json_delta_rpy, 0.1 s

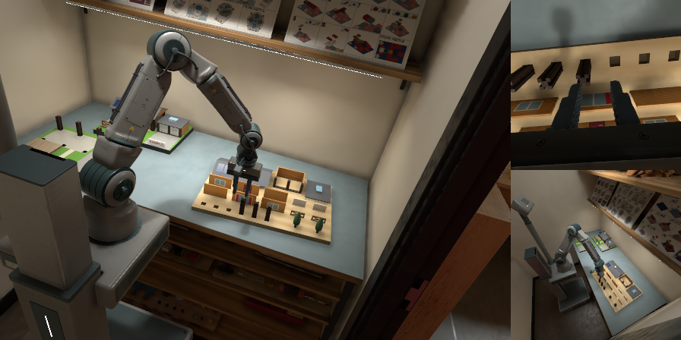R 377 -290 110, 0 1 -100, -9 100 1, 33. Base. Camera -572 -521 854, 82 17 -55, 29 -94 15

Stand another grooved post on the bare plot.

{"arm": {"position": {"x": -1.1, "y": -4.5, "z": -1.9}}}
